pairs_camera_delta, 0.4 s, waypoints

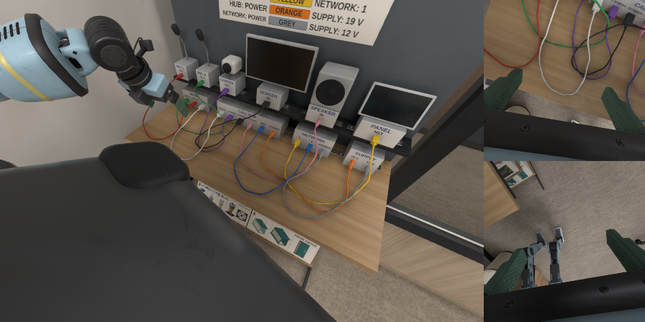R 416 166 127, 0 64 77, 71 54 -45, 110. L -216 -155 562, 15 30 94, 93 29 -24, 110. Base. Head 44 50. Camera 511, 0 -64 -77

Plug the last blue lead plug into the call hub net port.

R: position x=+0 y=+0 z=+0 | L: position x=-79 y=-30 z=+19 rotation rx=-0.5 ry=-2.0 rz=-1.9 | base forward=+0 left=+0 turn_left=+0.0 | head pan=-0.1 tilt=+0.0
